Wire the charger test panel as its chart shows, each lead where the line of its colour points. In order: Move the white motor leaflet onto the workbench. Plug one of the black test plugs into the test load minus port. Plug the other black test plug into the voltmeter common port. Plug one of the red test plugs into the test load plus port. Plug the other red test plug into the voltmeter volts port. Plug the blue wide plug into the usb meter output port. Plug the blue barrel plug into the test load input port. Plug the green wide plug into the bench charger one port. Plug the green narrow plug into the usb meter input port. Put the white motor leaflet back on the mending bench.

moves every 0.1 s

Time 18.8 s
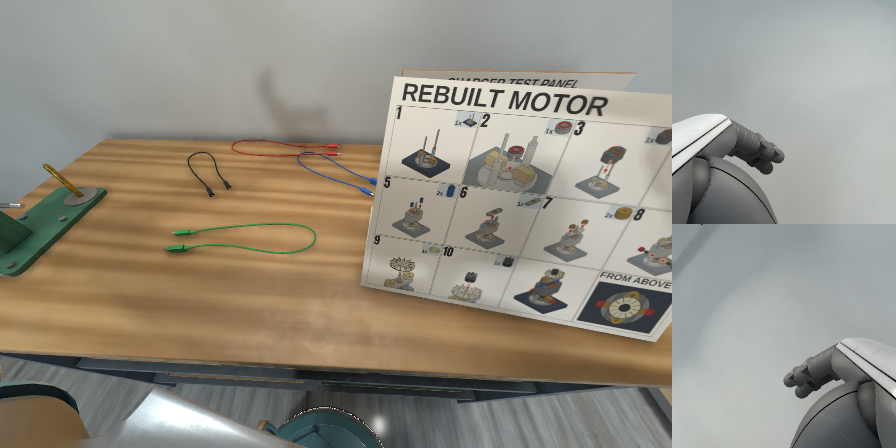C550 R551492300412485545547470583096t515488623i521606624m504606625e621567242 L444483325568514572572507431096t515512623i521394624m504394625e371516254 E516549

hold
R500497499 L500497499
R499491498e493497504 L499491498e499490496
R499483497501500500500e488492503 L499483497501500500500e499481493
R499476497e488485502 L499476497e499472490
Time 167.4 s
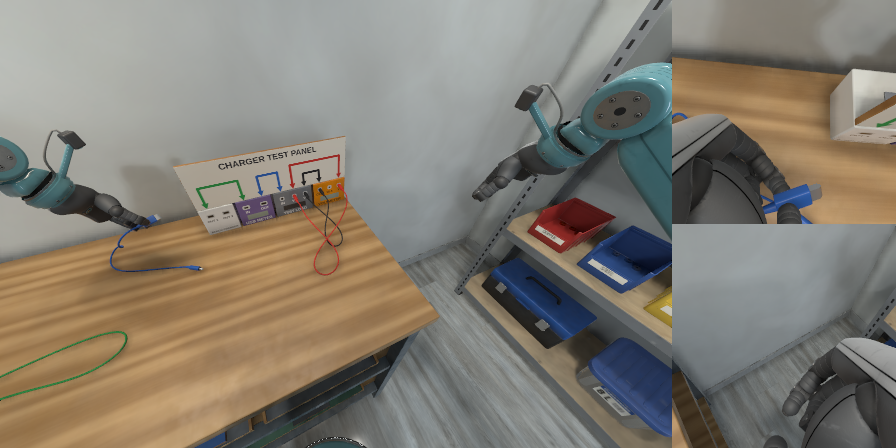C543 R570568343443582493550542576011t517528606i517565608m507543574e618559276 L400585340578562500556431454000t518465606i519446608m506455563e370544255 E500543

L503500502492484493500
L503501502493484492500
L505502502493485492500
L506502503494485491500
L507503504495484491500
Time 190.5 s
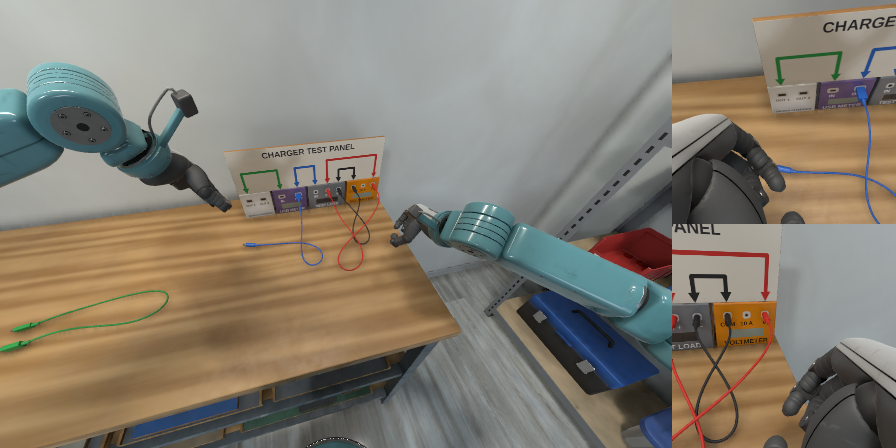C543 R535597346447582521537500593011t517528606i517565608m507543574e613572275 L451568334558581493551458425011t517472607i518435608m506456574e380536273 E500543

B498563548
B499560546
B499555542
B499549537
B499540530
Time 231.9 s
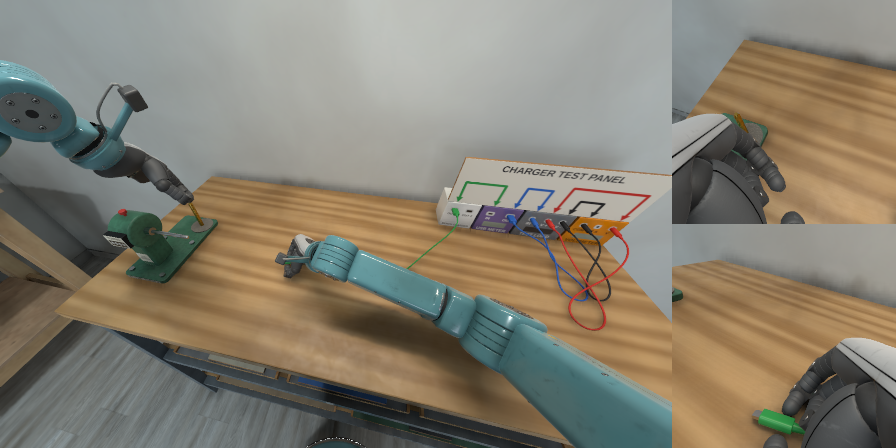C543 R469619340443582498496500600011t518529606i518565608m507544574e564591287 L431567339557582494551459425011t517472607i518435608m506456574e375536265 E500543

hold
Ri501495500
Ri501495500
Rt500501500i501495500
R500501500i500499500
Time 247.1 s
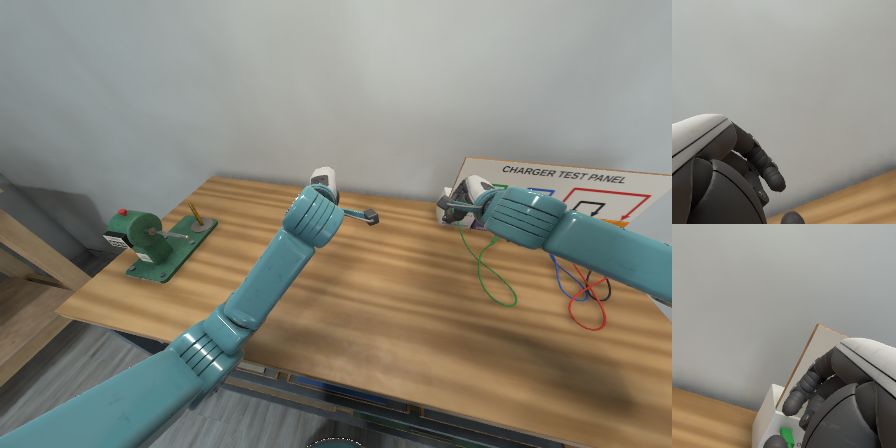C543 R567582354486587547548464580011t518528606i517565608m506544574e622560272 L499580359512584552516550415011t517472607i518435608m506456574e450597279 E500543

R465501506500484498500 L481502499493487489500e493494507
R463502506500484499500 L481504500493487489500e492495506
R461503507499484499500 L480505502493487489500e492495506
R460503508499484498500 L481505502493487488500e492496505
R460504508500484498500 L480505502494487488500e496499501
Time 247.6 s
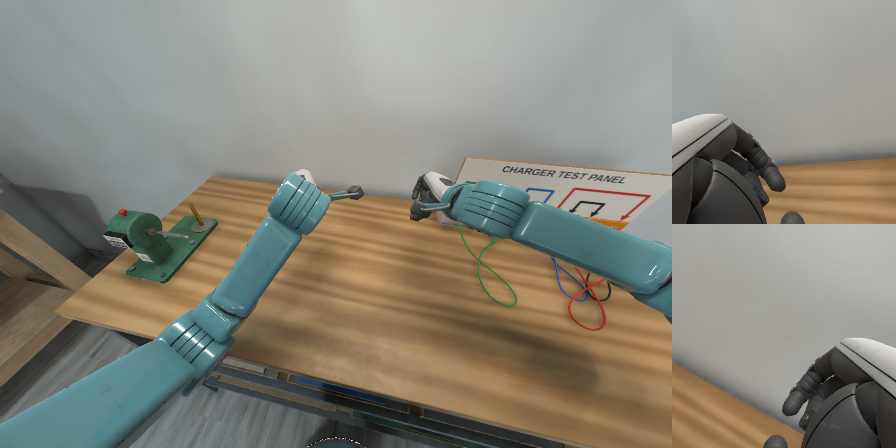C543 R546583357476588540521464591011t518528606i517565608m506544574e615561279 L489582359519587545546533417011t517472607i518435608m506456574e446595282 E500543

R460504508500484499500 L480506503495487488500e500502498
R460503508500484499500 L480506503495488487500
R461503508500484499500e481498517 L480506502495488487500
R463503508500485499500e482496515 L481506502496489487500
R468502506501487499500 L483506502497490488500
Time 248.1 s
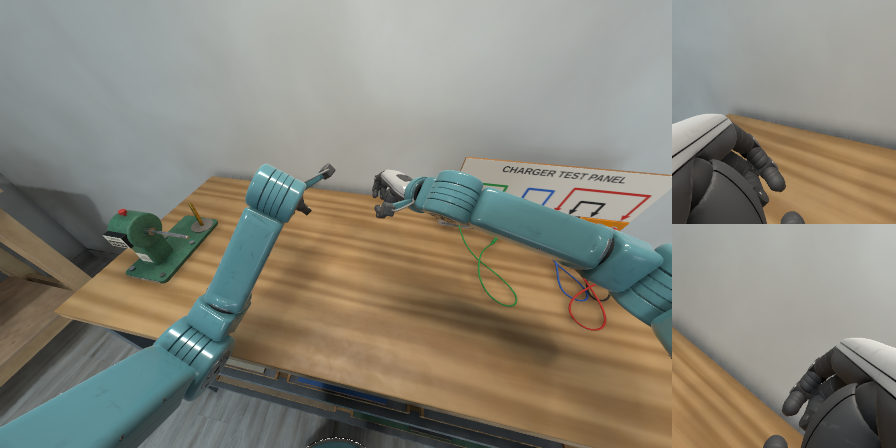C543 R523586361468590531490464593011t518528606i517565608m506544574e605561288 L477586360531585542571509430011t517472607i518435608m506456574e446597280 E500543

R476502504501490499500 L487504501498492491500e497503498
R484502503500493499500 L491503501499495494500e495501501
R492501502 L495501501499497497500e496500501
hold
R500500500 L500500500500500500500
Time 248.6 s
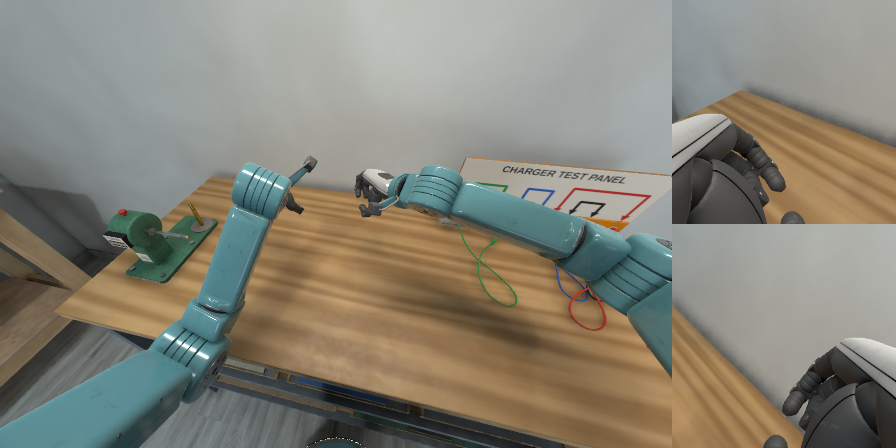C543 R515586363466590528480464591011t518528606i517565608m506544574e600561291 L473587361536583543577500436011t517472607i518435608m506456574e445597280 E500543

R500500500
hold
B500499500
B499494498
B498485496
B497475493
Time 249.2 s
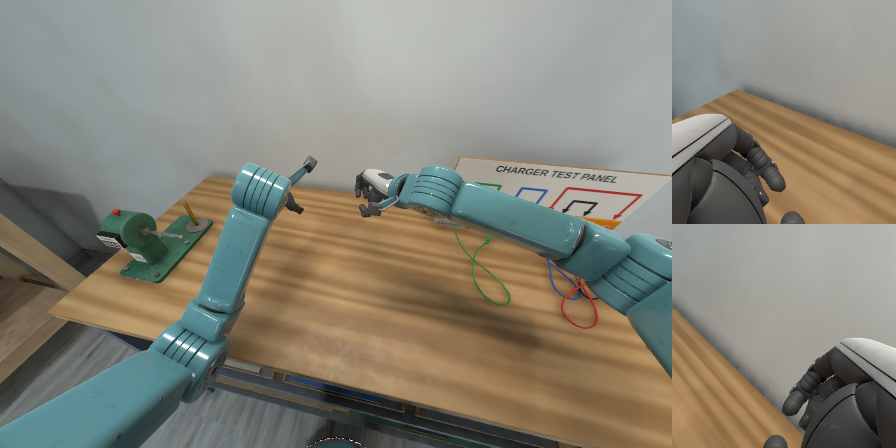C543 R515586363466590528480464591011t518528606i517565608m506544574e599561292 L474587361536583543577500436011t517472607i518435608m506456574e444597279 E500543

B496466490
B495457488
B494450486
B494444484
B493440483
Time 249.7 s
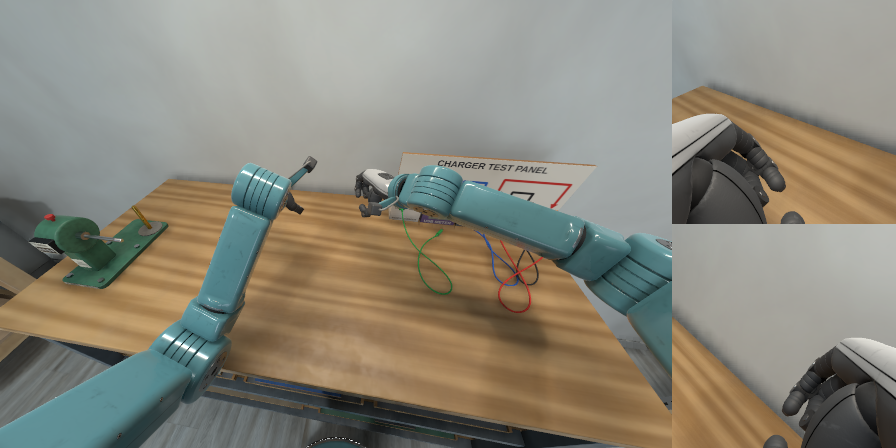C543 R515586363466590528480464591011t518528606i517565608m506544574e596561292 L473587361536583543577500436011t517472607i518435608m506456574e441597279 E500543

B492437482
B491434481
B492434481
B492435482
B492437482
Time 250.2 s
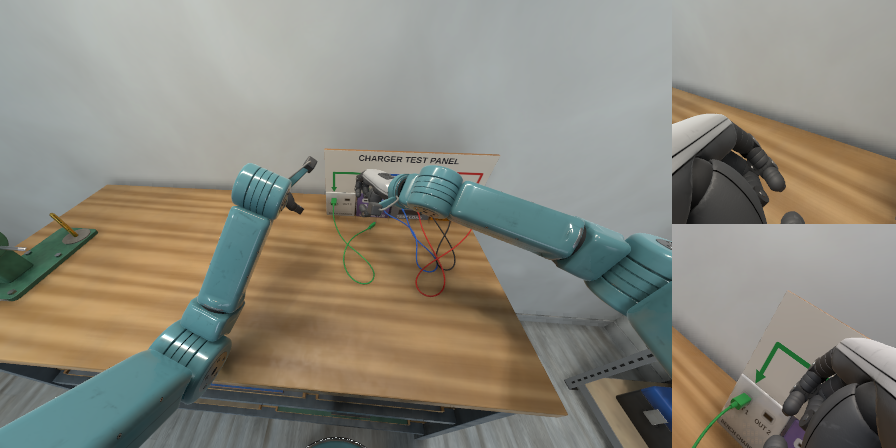C543 R515586363466590528480464591011t518528606i517565608m506544574e596561292 L473587361536583543577500436011t517472607i518435608m506456574e441597279 E500543

B493441483
B494447485
B494453487
B495460488
B496469491
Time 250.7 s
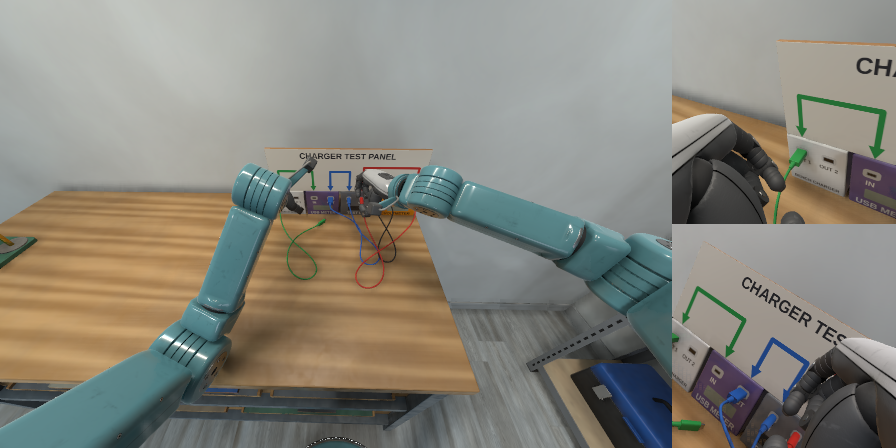C543 R515586363466590528480464591011t518528606i517565608m506544574e598561292 L473587361536583543577500436011t517472607i518435608m506456574e442597280 E500543

B498478494
B499488496
hold
hold
hold
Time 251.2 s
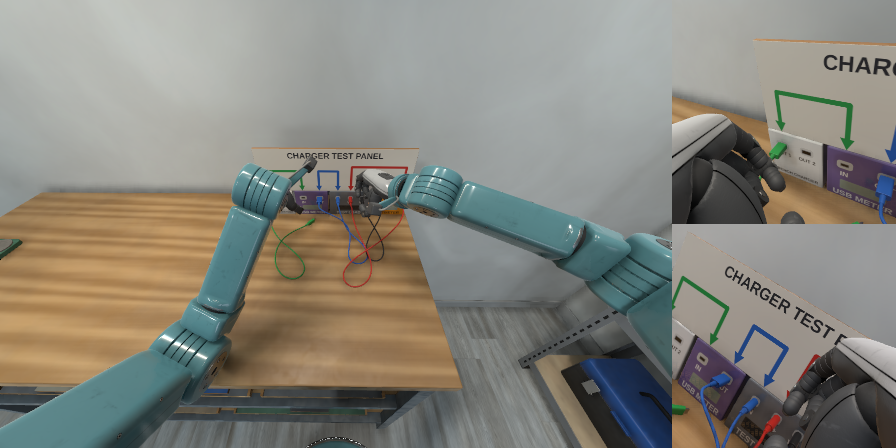C543 R515586363466590528480464591011t518528606i517565608m506544574e601561291 L473587361536583543577500436011t517472607i518435608m506456574e445597279 E500543

hold
hold
L502508505e494500501
L504518511t500495498i500504498m500500499e489499502
L507527517t500498500i500502500m499500500e486498503
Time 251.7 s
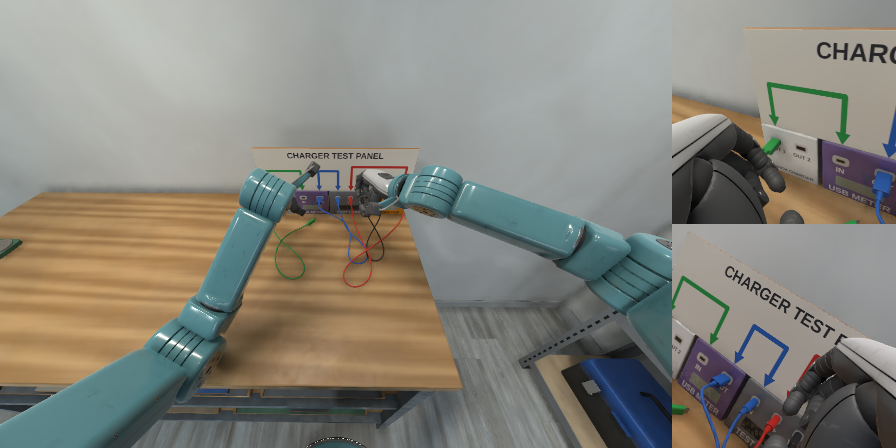C543 R515586363466590528480464591011t518528606i517565608m506544574e600561291 L475592364536583543577500436008t517470606i518436607m506456574e443597280 E500543

L509532520501499500500t501496498i501504499m500500499e485496504
L509535521t501491496i501508496m500500497e486494506
L509535521t500501500i500501500m500500501e490492507
L508535520500500499500i499497502e499495504
L507531518501499499500m500500502e506498502
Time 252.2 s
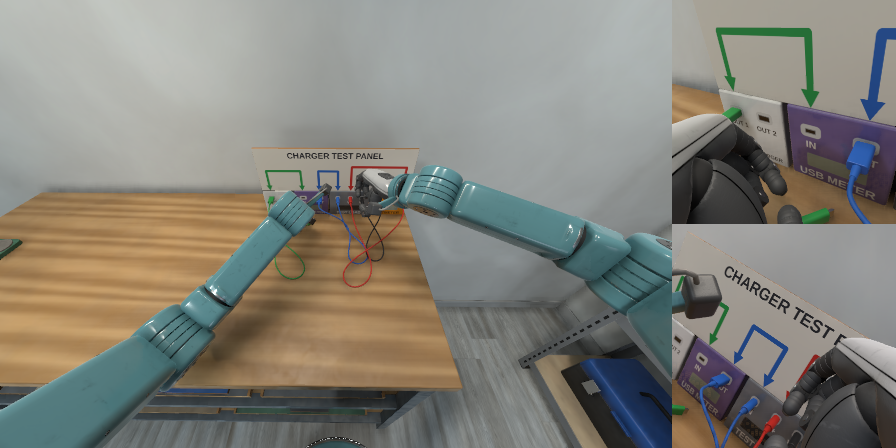C543 R515586363466590528480464591011t518528606i517565608m506544574e600561291 L479610375536582544578500437006t518468605i518438607m506456574e438594283 E500543

L507526512t500502501
L505520508
L503516504
L502512502
L501507501
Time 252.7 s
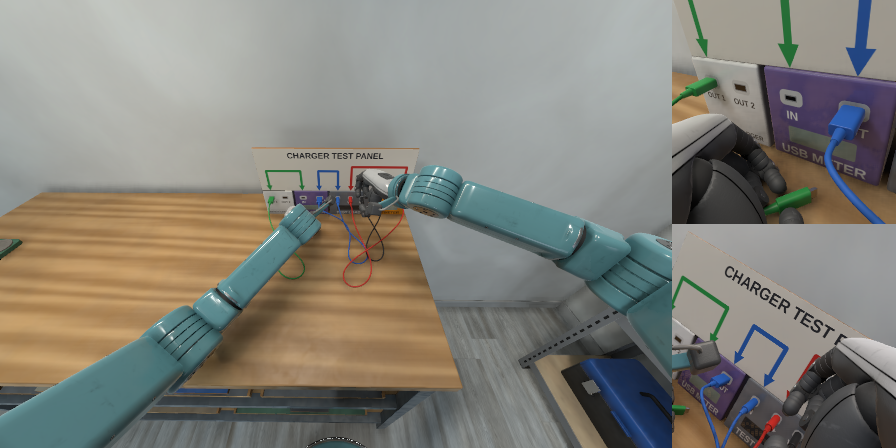C543 R515586363466590528480464591011t518528606i517565608m506544574e600561291 L481619378536582545578500437008t518469606i518437607m506456574e441594283 E500543

hold
hold
Lt500498500i500502500
Lt500495500i501504500
hold
Li500504500
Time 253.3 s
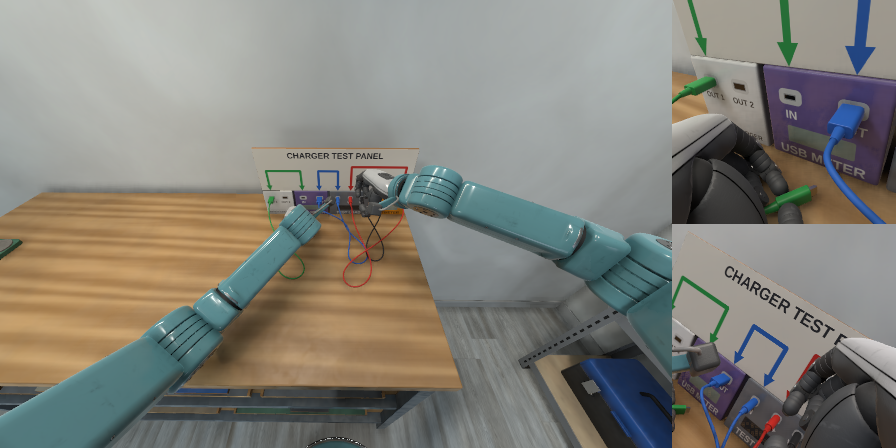C543 R515586363466590528480464591011t518528606i517565608m506544574e600561291 L481619378536582545578500437002t518465606i519441607m506456574e441594283 E500543

Li500504500
Lt499499500i500504500
Lt499498500i500504500
Lt500501500i500501500
Lt500497498i501504498m500500498
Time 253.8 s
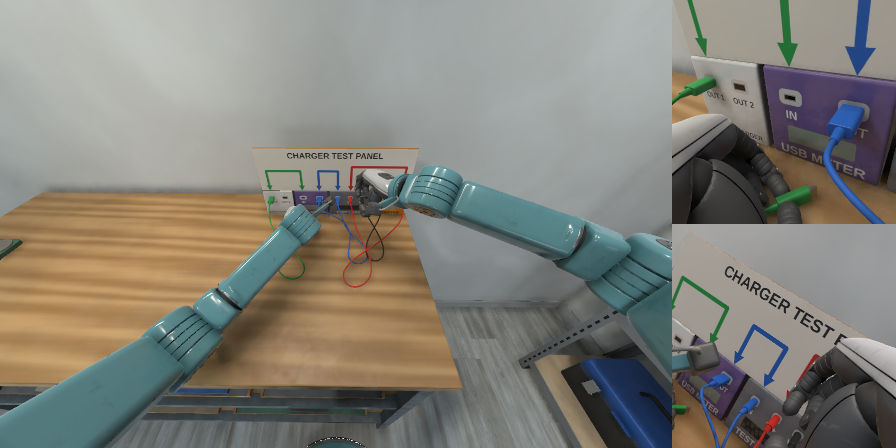C543 R515586363466590528480464591011t518528606i517565608m506544574e600561291 L481619378536582545578500437000t518465606i519444608m506457574e441594283 E500543

Lt500493496i501507496m500500497
Lt501492496i502508496m500500497
Lt500493497i501507497m500500497
Lt500492497i501507496m500500497
Lt501493497i501507496m500500497
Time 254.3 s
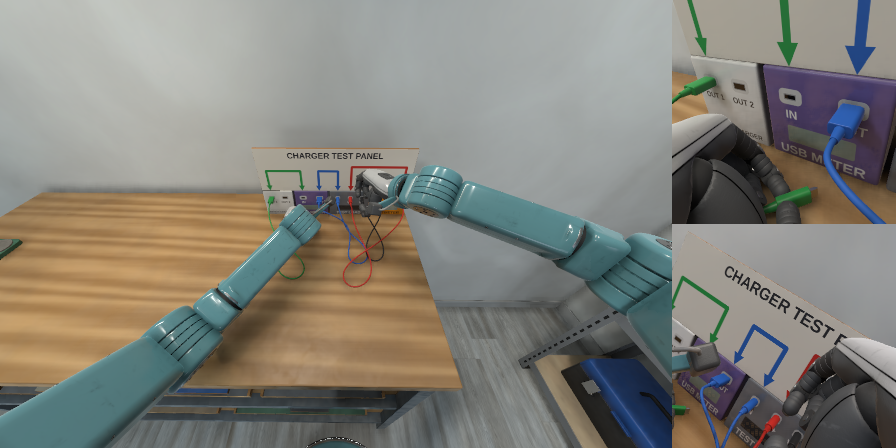C543 R515586363466590528480464591011t518528606i517565608m506544574e600561291 L481619378536582545578500437000t518464606i519445607m506456569e441594283 E500543

Lt501492496m500500497
L500500499m500500497
L500493494m500500497
L501485489t501494497m500500497
L500477484499499499500t500497499i500504498
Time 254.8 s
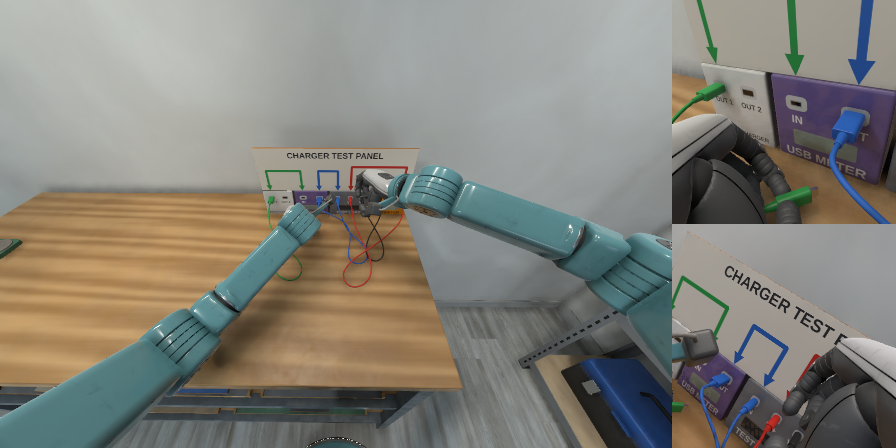C543 R515586363466590528480464591011t518528606i517565608m506544574e600561291 L481615375536582545578500438000t518464606i519445607m506456564e440595282 E500543

L500471481497498497500i500503498m500499498e494498501
L499463481495496493500e491490509
L499459482492494489500t500496498i501504498e491484515
L498467486490493487500t501495498i501505497e493483516
L498478492490493487500t501494497i501506497e495484513
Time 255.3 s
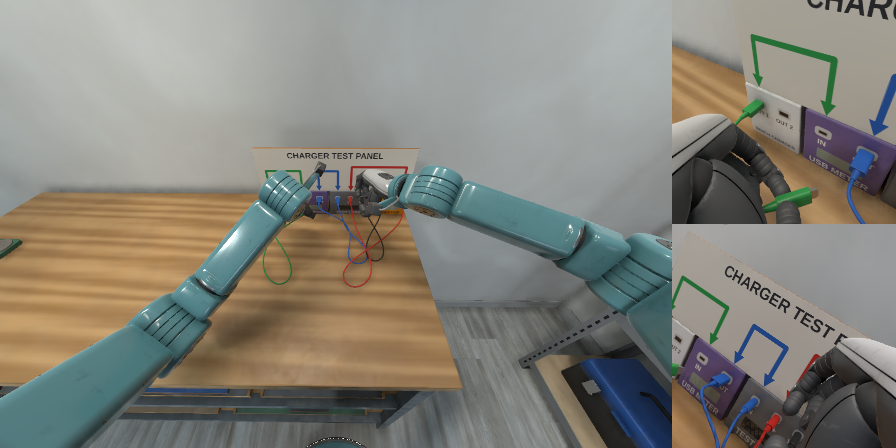C543 R515586363466590528480464591011t518528606i517565608m506544574e600561291 L481598366546580539582479446000t518464606i519445607m506455563e436590286 E500543

L498489497490493486500t501495498i501505497e495487510
L498496500490492485500t500497499i500503498e495490507
L497501502491492485500e494493505
L497501503492493485500m500500501e493494503
L497502502492493485500e492496502
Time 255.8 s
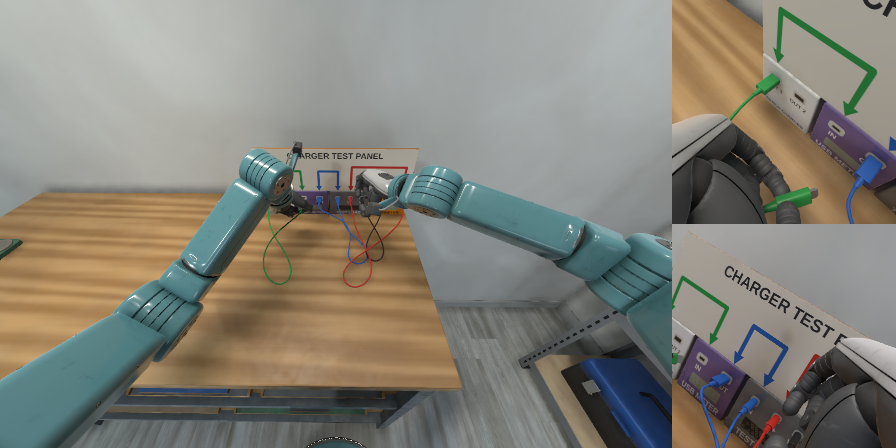C543 R515586363466590528480464591011t518528606i517565608m506544574e600561291 L481596366560572534579452462000t518464606i519445608m506455563e433586289 E500543

L497502502493492485500e491497501
L497502502493492485500e490498500
L497501502494492484500e489498499
L498502502494493484500e489500498
L498503501495493484500
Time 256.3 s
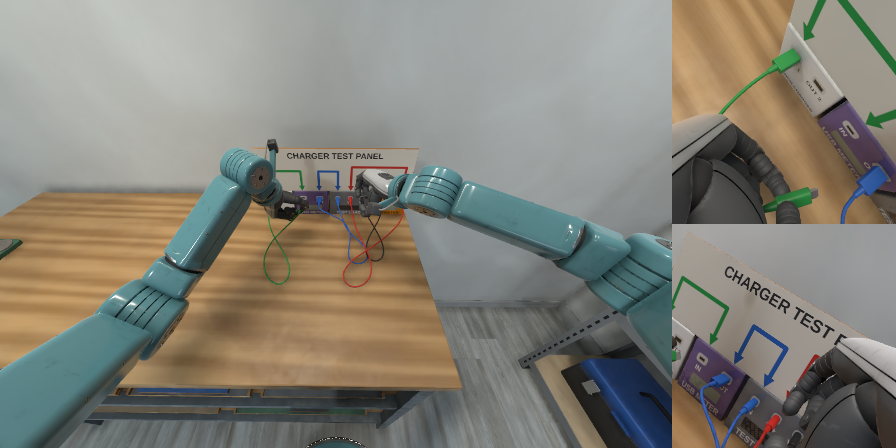C543 R515586363466590528480464591011t518528606i517565608m506544574e600561291 L480596367575555536564425481000t518464606i519445608m506455563e428585289 E500543

L498503501495492484500
L498503501495492484500
L498503501496493484500
L498503501497492484500
L499503501497492484500
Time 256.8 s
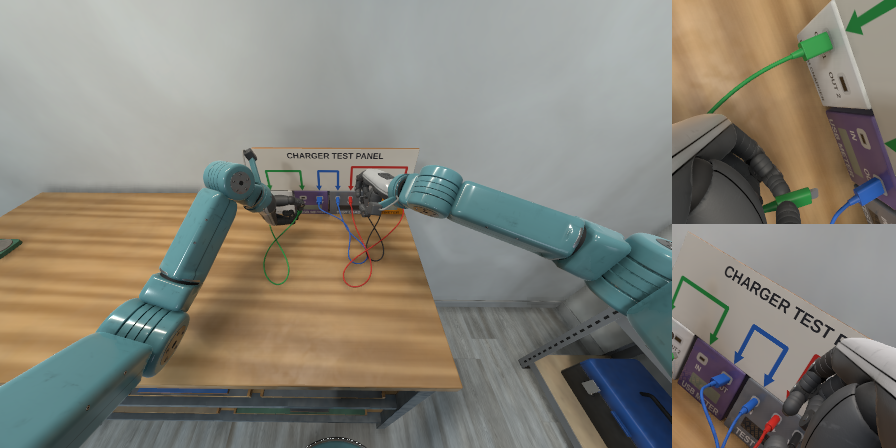C543 R515586363466590528480464591011t518528606i517565608m506544574e600561291 L479597368583534544540409495000t518464606i519445608m506455564e428590285 E500543

L499503501497492483500e499511489
L499503501498492483500e494510489
L498503502499492484500e492509489
L499506509499493486500
L500508516499495488500
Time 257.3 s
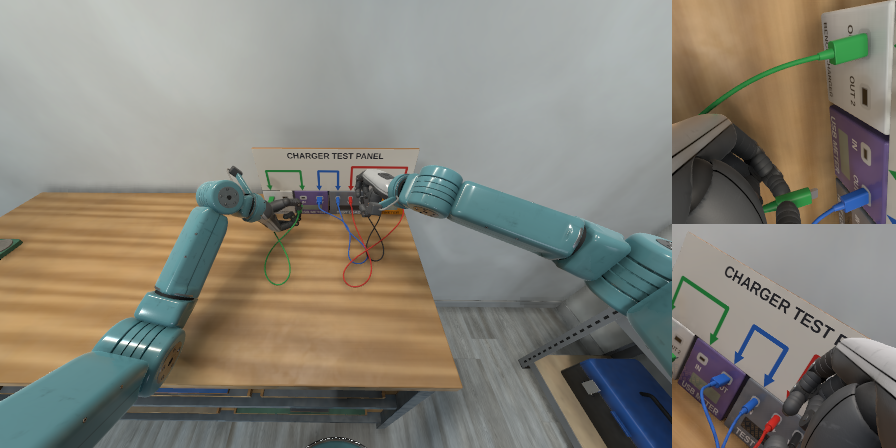C543 R515586363466590528480464591011t518528606i517565608m506544574e600561291 L479599371583512555513401502000t518464606i519445608m506455564e427595280 E500543

L501509520500497493500i501504498e502495506
L500508521500499497500e497488511
L499507520e499487512
L500506517t501496498i501505497m500500499
L500504510t501497499i501503498
